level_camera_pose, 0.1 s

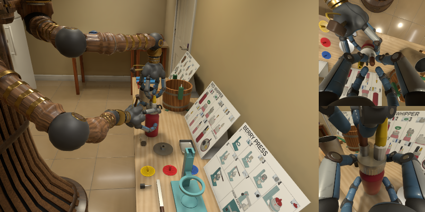R -7 655 1099, 66 32 68, 35 67 -65, 96, tips 0 -59 178, 58 1 178, 5 57 177, -56 -6 177. L -8 531 1121, -1 100 1, -92 -1 39, 37, tips 0 28 178, 29 0 179, 0 -28 179, -29 0 179. Base. Camera 783, 3 47 88, 100 -6 0
R498664525566532568535567435096t500500500i500500500m500500500r500500500 L498633530499600501408499539037t500500500i500500500m500500500r500500500 B500500500

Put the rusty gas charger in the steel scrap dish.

R498664525566531569536567435081t502520495i472481490m478473491r525523491 L498636531500600500408500540037r501500500
